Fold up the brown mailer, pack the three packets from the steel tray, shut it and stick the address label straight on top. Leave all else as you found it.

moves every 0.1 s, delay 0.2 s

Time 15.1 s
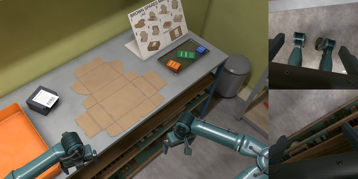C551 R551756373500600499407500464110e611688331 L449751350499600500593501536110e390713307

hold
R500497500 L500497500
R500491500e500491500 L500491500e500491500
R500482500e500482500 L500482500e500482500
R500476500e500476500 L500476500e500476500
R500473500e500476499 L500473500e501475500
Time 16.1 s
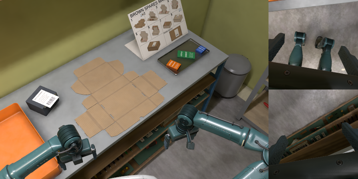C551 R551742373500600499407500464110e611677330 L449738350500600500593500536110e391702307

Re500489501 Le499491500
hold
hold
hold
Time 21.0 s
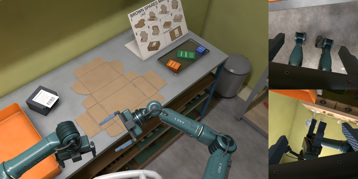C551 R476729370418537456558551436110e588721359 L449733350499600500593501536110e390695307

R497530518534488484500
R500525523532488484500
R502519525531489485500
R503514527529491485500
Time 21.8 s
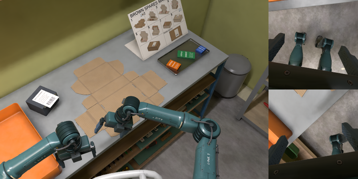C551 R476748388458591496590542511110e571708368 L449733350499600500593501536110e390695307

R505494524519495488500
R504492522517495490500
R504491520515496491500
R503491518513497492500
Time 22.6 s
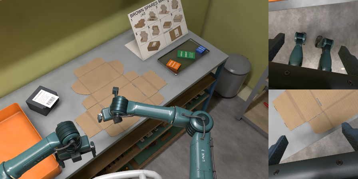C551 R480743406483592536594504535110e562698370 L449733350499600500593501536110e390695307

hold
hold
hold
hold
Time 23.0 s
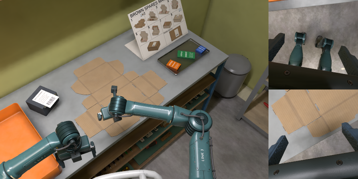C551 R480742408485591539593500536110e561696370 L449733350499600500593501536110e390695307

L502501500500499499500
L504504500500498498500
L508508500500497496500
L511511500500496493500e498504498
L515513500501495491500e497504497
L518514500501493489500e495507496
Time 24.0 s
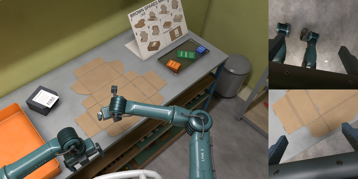C551 R480742407485591539593500536110e561696370 L459741350520598502585482549110e389699306

L533516494495485479500e495515494
L535514494494484478500e493517492
L536511492492482476500e493518491
L535508491489481474500e492518489
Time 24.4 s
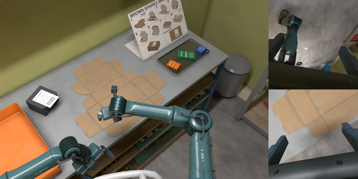C551 R480742408485591539593500536110e561697370 L473749348546589503566464566110e387704304

L534504491487479473500e492519488
L532500491485479472500e495520489
L529496491483478472500e493519487
L524493493481477471500e494520486
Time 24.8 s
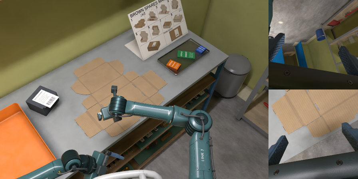C551 R480742408485591539593500536110e561697370 L487751344573568507529459586110e384712300

L519490495479477470500e494519485
L514489497478477469500e495519485
L508488499477477469500
L501488500476477469500
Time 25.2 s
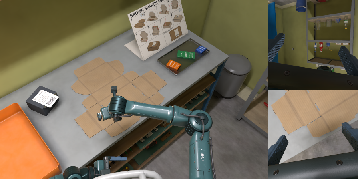C551 R480742408485591539593500536110e561697370 L497748341591536520485483597110e382720295

L494488502476477469500
L489490503476478469500e496516483
L483493504477478470500e498515484
L478496504478479471500e497513484
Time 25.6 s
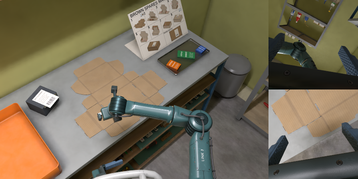C551 R480742408485591539593500536110e561697370 L496743342590506544456529585110e380726288

L474499504478479472500e498513484
L472502503480479473500e497512484
L470505501481480474500e499510485
L468507499483481476500e499508486
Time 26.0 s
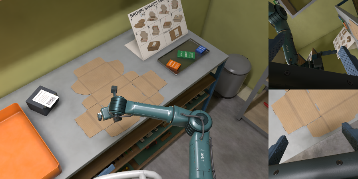C551 R480742408485591539593500536110e561697370 L487742343571491570456572554110e378732281

L468509497485482478500e499507487
L470510495487482480500e498508488
L471510494488483483500e500506489
L474511494489485485500e499505490
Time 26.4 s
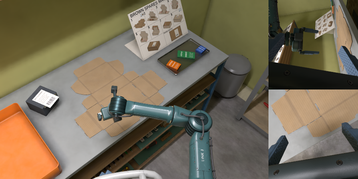C551 R480742408485591539593500536110e561697370 L474745342546490588474594524110e378735275

L477510494491487487500e500505492
L480509493493489489500e500504493
L483507493495491491500e500503494
L487506495496493493500e500502496
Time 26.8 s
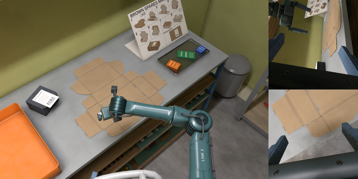C551 R480742408485591539593500536110e561697370 L464749340525497597491599506110e377738271

L492504497497495496500e500502498
L496502498499497498500e501501499
hold
hold
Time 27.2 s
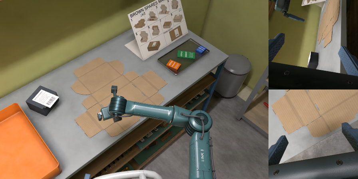C551 R480742408485591539593500536110e561697370 L459751338516500599500600500110e377738269

hold
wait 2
B501498501
B502495502
B503492503
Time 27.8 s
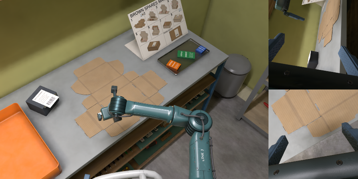C551 R480742408485591539593500536110e561697370 L459751337516500599500600500110e377738269

B503489504
B504486506
B505483507
B507480508
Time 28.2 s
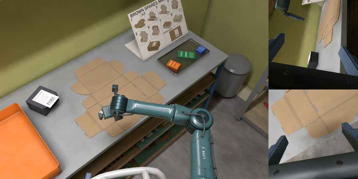C551 R481742409485591539593500536110e562696372 L460751339515500599500600500110e380738270

B508477509
B508474510
B509472511
L500500500 B510470512
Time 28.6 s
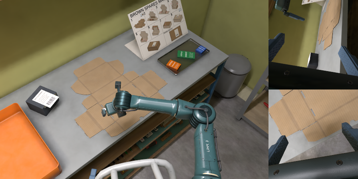C551 R484742414484591539592500538110e566696379 L465751343513500599500600500110e386738272

B511468513
B511466513
R501500500 B512465514
B512463515
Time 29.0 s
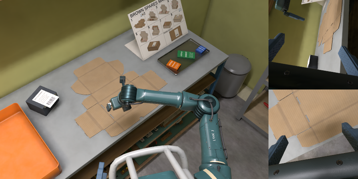C551 R489742422482591538591500542110e572696390 L472751350509500600500600500110e396738277

B513462515
B513461515
B514460516
B514459517
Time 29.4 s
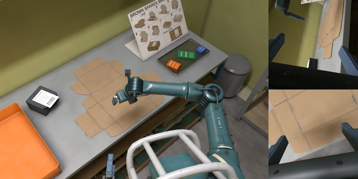C551 R495742431481591537589500545110e579697403 L481751359505500600500600500110e408738282

B514459517
B513459516
B513459516
B514459516
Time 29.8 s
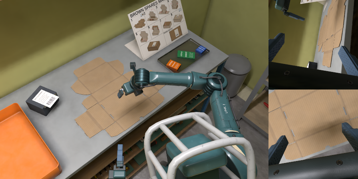C551 R500742442479591536587500550110e586697418 L490751370500500600500600500110e420738289

B514459516
B513460516
B513462515
B513463515
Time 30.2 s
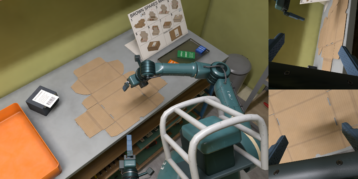C551 R506742454477591535584500554110e593696433 L499751381496500600500600500110e433738297

B512465514
B511466514
B510468512
B510470512
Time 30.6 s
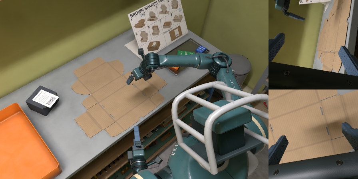C551 R510742464476591534582500557110e598697447 L506751391491500600500600500110e444738305

B509473511
B508475510
B507477509
B507480508
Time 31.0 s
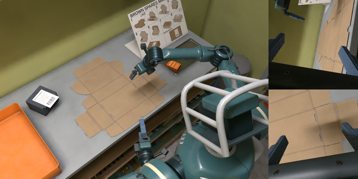C551 R513742473475591533580500560110e601697459 L512751399488500599500600500110e453738311

B506483507
B505486505
B503489504
B502492503
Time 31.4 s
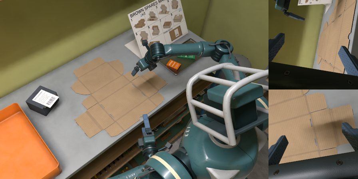C551 R515742479474591533579500562110e603697467 L515751405485500599500600500110e458738316

B502495502
hold
hold
hold
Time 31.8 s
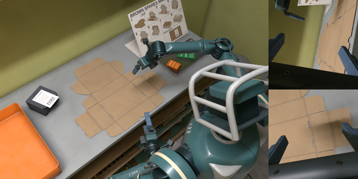C551 R516742481473591532578500563110e604697470 L517751408484500599500600500110e461738318

hold
hold
R491514492500500500460 L502518495500499500460
R481528483500499500460 L503537491500498500460
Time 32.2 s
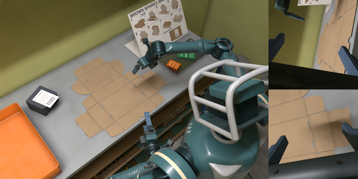C551 R516742481473591532578500563110e604697470 L517751408484500599500600500110e461738318

R473540477500499500460 L503551491500499500460e511519498
R471541476500499500460 L501554495500499500460e511518503
R470544474500499500460 L500553498499499500460e511517505
R470544474500498500460 L499547500499500500460e510515506
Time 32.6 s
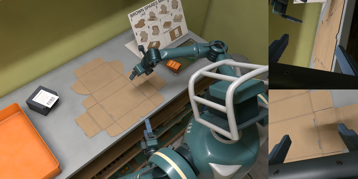C551 R509751476473591532577500563091e598701469 L518764405483499599500600501091e464744317

R473543476500498501467 L499528501499500500468
R477539480 L499510501
R486531487
R493523494500500500500 L499500500500500500500
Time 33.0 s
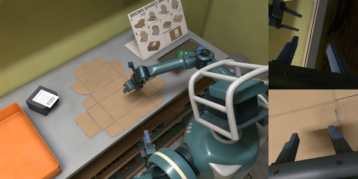C551 R497770465473591532576500565055e584710464 L518782405483500598500600500055e468750319

R498517499 L500500500
R500514500
R501510500
hold
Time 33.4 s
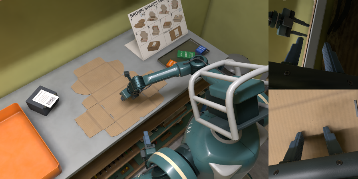C551 R493780462472591532576500565040e580716460 L518782405482500598500600500041e468750319

hold
hold
hold
L499500501
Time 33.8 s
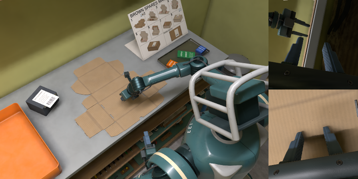C551 R493780462472590533576499565040e579716460 L518782405482500598500600500041e468750319

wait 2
L499501501
hold
R502509499
R506507494
R511505488
R517505481
R520505478
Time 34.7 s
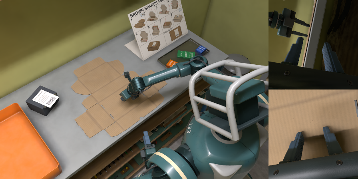C551 R493780462472590533576499565040e580716460 L518783405482500598500600500041e468750319

R521505476
R521505476
R522506476e508500504
R522506476
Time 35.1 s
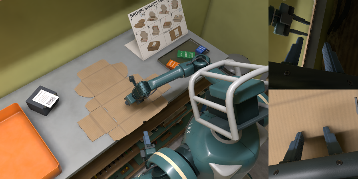C551 R500780454472590533576500565040e584716463 L518782405482500598500600500041e468750319

R522506476
R521506477
R514506485
R508506492
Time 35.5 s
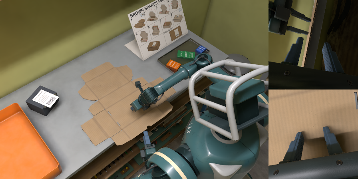C551 R508780445471590533576500565040e586716464 L518782405482500598500600500041e468750319

hold
hold
R503486500498500499524 L498498508500503500484
R505466504496500500500 L496497516500506500500
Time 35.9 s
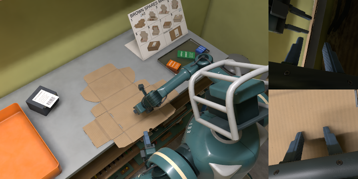C551 R511780441471590533576500565040e587716464 L518782405482500598500600500041e468750319

R509451518492499505500 L495497519500505500500
R516452532487498508500 L497499516500502500470
R521455542483497510500 L499499510
R522459545481497511500e569491511 L500500504
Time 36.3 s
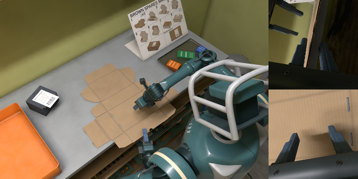C551 R513769444470591528575505566064e593711467 L516782410488500599500600500025e466747321

R523462547479496512500e563496504
R523467547478496513500e555502499 L500501499
R522480544476496514500 L500489497503501502500
R520492538474496515500 L500476495507503505500
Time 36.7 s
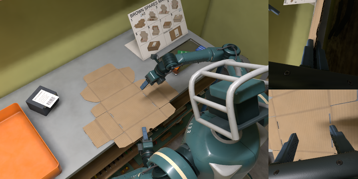C551 R522751461455589501569534563064e620707472 L516781413488499599499600501003e466747322

R518503533473496516500 L499466494509505506500e490484493
R516511529474495516500 L497465493509507506500e487478491
R515518525474495516500 L492471493507512504500
R514520522473495516500 L488479493504515503500
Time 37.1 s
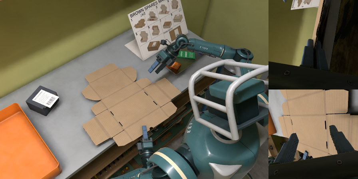C551 R530746477438572468555568547064e634714470 L516773411493492599495600508003e464744320

R513521521474496515500 L490489495502510501500
R512520520476496514500 L496496498
R508514514484497510500
R503506506493499505500
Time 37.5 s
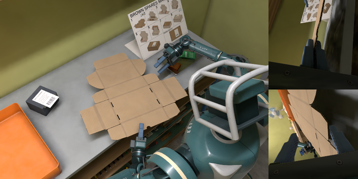C551 R536753487428539442534592519064e630726468 L512764408510486598493599515003e458732313

hold
R500500499
R500501500500500499466 L500500500501500501500
R493503494
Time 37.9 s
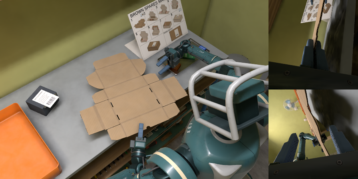C551 R538757491426523436525597506064e623731467 L512764408510486598493599515003e458732313

R482505485
R477507480 L500499500501500500500
R479507482
R487505488
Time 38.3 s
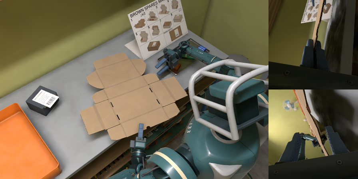C551 R535758488427523436525597506046e622732467 L512764408510485598492599515003e458732313

L500500500
hold
R500500501500500500470
hold
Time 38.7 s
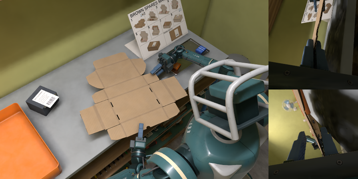C551 R529760483427523436526596506030e621734466 L512763408510485598493598516003e458732313

hold
hold
hold
hold
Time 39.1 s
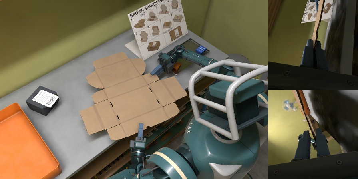C551 R529760483427523436526596506009e621734466 L512764408510485598493598516003e458732313

hold
hold
R499498500510500506500 L498500501496500498500
R499495501520500512500 L497500503492500496500
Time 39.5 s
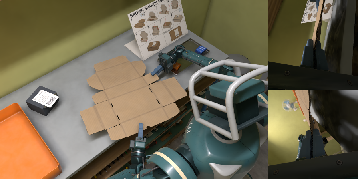C551 R529760483427523436525597506002e621734466 L512764408510485598493598516003e458732313

R499494501525500515500 L496500504490500495500
R498495501525499516500 L496500504490500495500
R498496500525499516500 L495500504490500495500
R499497499525499515500 L496500504490499495500
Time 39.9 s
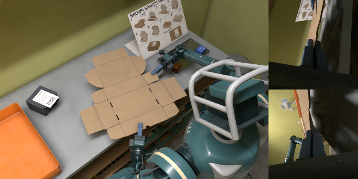C551 R528758483423526441512596527002e626734466 L511764409510495599497600506003e458729311

R500497499526498515500 L496500505490500495500
R499498498526497515500 L495500505489499494500
R500498498525495517500 L495500504490500495500e496486502
R500497497524493518500 L496499504491500496500
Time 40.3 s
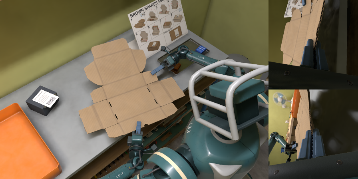C551 R528757483419527449491581558002e631735464 L509764411510509599504600491003e457725309

R500498497525492518500 L496499504490499496500
R500497496526491517500 L497499504489499495500
R500498495526490516500 L496499504490499495500
R500499495525489515500 L496499504490499496500
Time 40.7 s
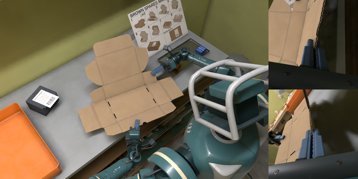C551 R527756482416524451468552579002e632739462 L508764413511521597510597478003e455720310

R500499495526489514500 L495499504490500496500
R500500495526488513500e495498502 L496499504490500496500
R499499495527485512500 L498499504491498497500
R497499496528483511500 L500499503492497497500
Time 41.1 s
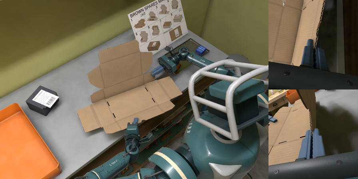C551 R528755480418524448449512585002e631741462 L506763415512533594516592465003e454714312

R496498495528482509500 L500499503492497497500
R496498495528483508500 L500499503492497497500
R497499495529483507500 L500498504492497498500
R497500494530484506500 L500499504492497498500
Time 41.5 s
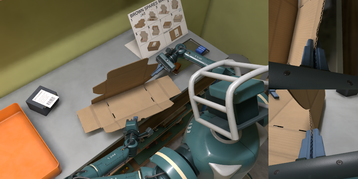C551 R527755478426533441433472568002e625738464 L506762416512542590523587456003e453709315

R497500494530485505500 L500499504492497497500
R497501494527487504500 L501499504492497497500
R496503500508495503500 L502500504491497497500
R496506505488503501500 L503501504491496496500
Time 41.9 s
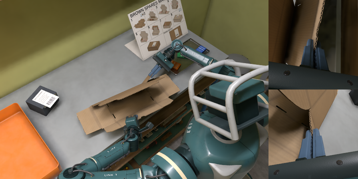C551 R525755476436552443425443533002e622735466 L506761417511550586529581449003e452704320

R495508507477508498500 L504503503490496495500
R494506507475510497500 L504503503490496494500
R494506506475511496500 L503503503490495494500
R494507506476511495500 L504504503490496494500e503482518
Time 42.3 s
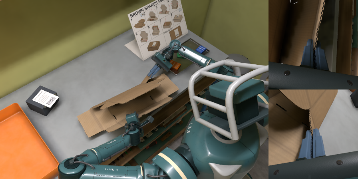C551 R524757478436547440425444536002e619736465 L507762418510560580537572442003e453698326

R495507504477512494500 L504505502490496495500e504482519
R495508503478513493500 L504507502490496495500
R496511502480513492500 L504510501491497494500
R497513501481514491500 L504512501491497494500
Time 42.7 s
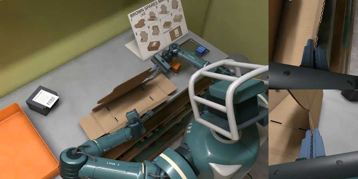C551 R522759480429532438430465562002e616739463 L508763419510568572547561436003e454693332

R497513500482514490500 L505514500491497494500
R497512499483514489500 L505513499491497495500
R496511499484514488500 L504513499491497494500
R497511499486513489500 L504512499492498494500
